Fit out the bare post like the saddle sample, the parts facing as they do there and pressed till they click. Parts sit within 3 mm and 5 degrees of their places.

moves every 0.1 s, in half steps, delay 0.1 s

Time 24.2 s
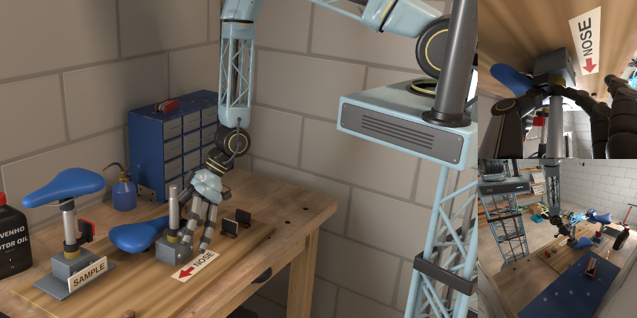C522 R465675549450580468552498415026t500473674i530595676m500522676r470595676e511505585

hold
hold
R497512499
R497506499
R497500499
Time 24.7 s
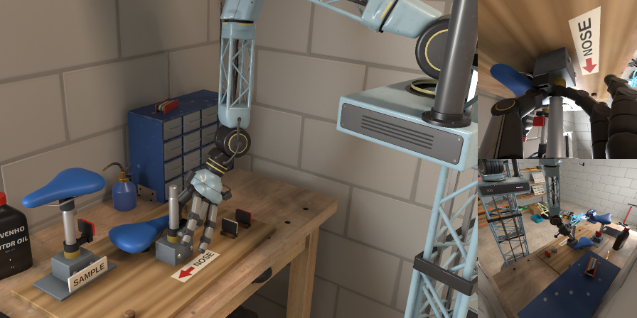C522 R465675549450581468552498415026t500473674i530595676m500522676r470595676e511505586

R497494499
hold
hold
R497498499t500526490m500462481
Rt500509497m500486495
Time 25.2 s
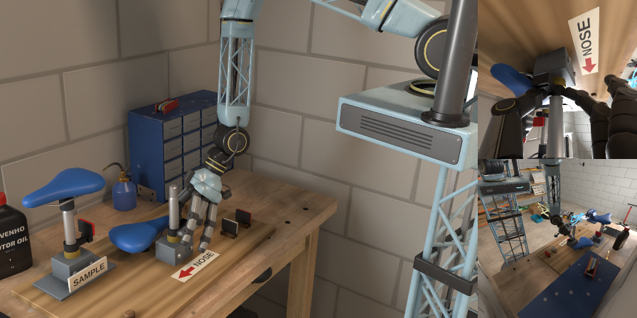C522 R465675549451581468552498415028t500472675i530595676m500523677r470595676e512504586

Rt500499500m500500501
R497500499
Rm500500499
Rt500500499m500500499
Rt500498500m500502500
Rt500492500i500510495m500508500r500510495
Rt500490501i500518490m500511501r500517491
Rt500492501i500519489r500517490
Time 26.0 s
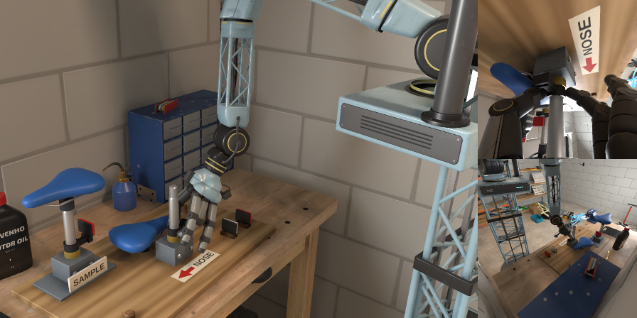C522 R464675549451581468552498415039t500467675i530600674m500529677r470600674e512504585

R503498501500498500500t500497501i500516489m500504501r500516489
R507490508500488500500t500497500i500513490m500504500r500514490
R510482515500476500500t500494500m500506500r500511492
R511480519500470500500t500493500i500506495m500507500
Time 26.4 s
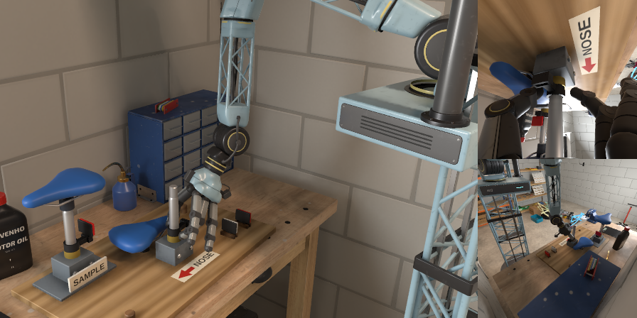C522 R465674549452581466555498417051t500461676i530618662m500536678r470618663e513504587

R511482517499470498500t500496500r500502498
R507486514499474498500r500501499
R506488515500476500500r500503497e536502555
R505490513500476500500
